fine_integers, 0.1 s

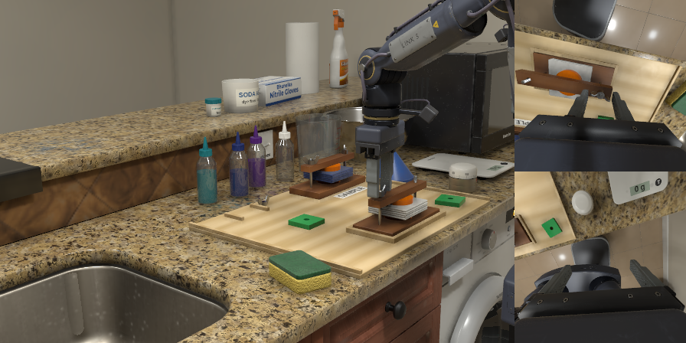R 314 -139 1125, 0 0 -100, 0 -100 0, 110. L 359 287 1012, 0 0 -100, -30 95 0, 44. Base. Camera -446 1192 1347, 77 -59 -24, -61 -79 -2
31421,-13930,112516,31411,0,-36,11000,35946,28725,101194,-4728,31031,-6,4440,0,0,0

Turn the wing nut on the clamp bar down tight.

31429,-13955,112507,31410,0,-20,11000,35951,28712,101206,-11955,28985,-108,4440,-26,9,1
